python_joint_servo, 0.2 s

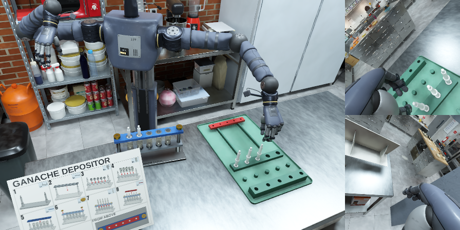R joints 87 73 -43 137 -92 103 -120, 379 -270 402, 0 0 -100, 100 0 0, 96, tips 15 -12 123, 21 106 124, 4 106 125, -13 107 122, -28 104 102. L joints 65 94 -79 72 103 -40 -10, 443 707 170, 0 0 -100, -96 -28 0, 25, tips 15 -27 124, 24 -67 126, 6 -67 125, -10 -40 66, -21 -39 60. Torso joints 828. Base. Camera 1350 443 914, -79 -13 -60, -18 98 2
right.servo_j([1.519, 1.268, -0.756, 2.394, -1.601, 1.806, -2.100])
right.gripper.move(0.096)
right.move_thumb(0.015, -0.012, 0.123)
right.move_index(0.021, 0.106, 0.124)
right.move_middle(0.004, 0.106, 0.125)
right.move_ring(-0.013, 0.107, 0.122)
right.move_little(-0.028, 0.104, 0.102)
left.servo_j([1.132, 1.640, -1.385, 1.248, 1.794, -0.704, -0.180])
left.gripper.move(0.025)
left.move_thumb(0.015, -0.027, 0.124)
left.move_index(0.024, -0.067, 0.126)
left.move_middle(0.006, -0.067, 0.125)
left.move_ring(-0.010, -0.040, 0.066)
left.move_little(-0.021, -0.039, 0.060)
torso.move(0.828)
base.move(0.000, 0.000, 0.000)

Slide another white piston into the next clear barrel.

right.servo_j([1.518, 1.270, -0.755, 2.395, -1.600, 1.805, -2.101])
left.servo_j([1.108, 1.627, -1.411, 1.229, 1.823, -0.657, -0.202])
left.gripper.move(0.024)
left.move_middle(0.006, -0.066, 0.126)
